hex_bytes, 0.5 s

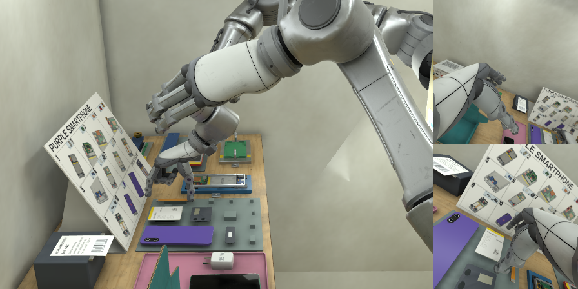R -142 591 1181, -12 99 -2, -98 -12 13, 61, tips 10 -2 134, 16 104 135, 7 47 80, -11 44 71. L -38 212 720, -33 62 71, 89 -5 46, 104, tips 9 10 133, 25 -112 135, 7 -113 135, -11 -113 131. Base. Camera 653, -1 36 93, 100 4 0

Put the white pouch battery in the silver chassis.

87A86F89D92D7AC71A699800800800800800800800800800800800800803805801800800800000800800800800800800800800800800800800800800800
